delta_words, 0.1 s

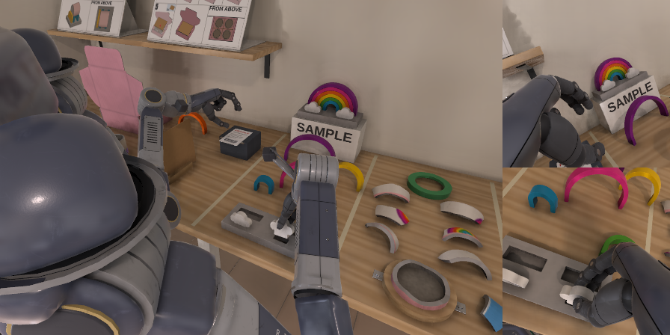R 76 502 529, -40 92 1, 53 23 81, 8, tips 15 32 124, 24 55 125, 6 56 125, -10 43 56, -22 42 51. L -65 364 850, 66 73 19, -53 63 -56, 48, tips 15 -15 124, 24 -78 125, 6 -79 125, -10 -40 66, -21 -39 59. Base. Camera 576, 0 55 84, 100 1 0

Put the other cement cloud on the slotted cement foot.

R down 4 tipaway 1 ccw 1 close 8t502522492i497486494m499490495r500500500l500500500 L open 1t500500500i500500500m500500500r500500500l499500500 B500500500
